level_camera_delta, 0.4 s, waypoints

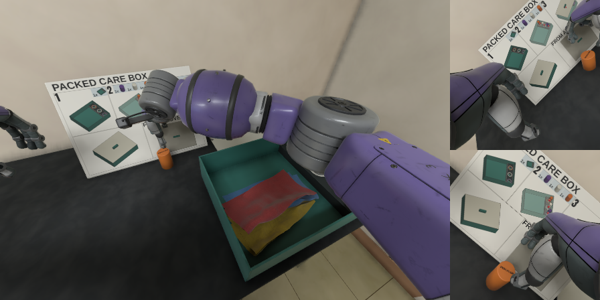R -206 309 401, -8 99 13, -56 -15 82, 57, tips 15 11 125, 23 83 126, 6 83 125, -10 40 66. L -398 223 229, 0 100 0, 15 0 -99, 60, tips 15 -9 124, 21 -84 126, 4 -84 126, -12 -85 121. Base. Head 0 42. Camera 441, 0 67 74, 100 0 0

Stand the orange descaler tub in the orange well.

R497566500t500500500i500500500m500500500r500500500 Lt500501500i500501500m499499499 B500500500 E500499
